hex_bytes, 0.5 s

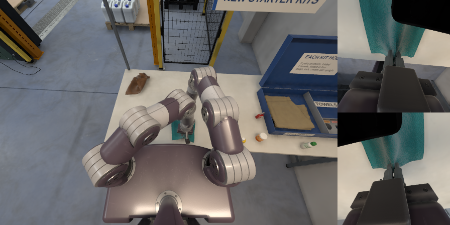R 120 893 430, 0 100 0, -99 0 12, 9. L 104 891 302, 1 100 1, 99 -1 -13, 10. Base. Head 0 62. Camera 1757, 0 88 47, 100 0 0

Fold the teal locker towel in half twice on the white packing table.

8077F6508803804828F4F8087FE4FD81380481FF03800800800800800
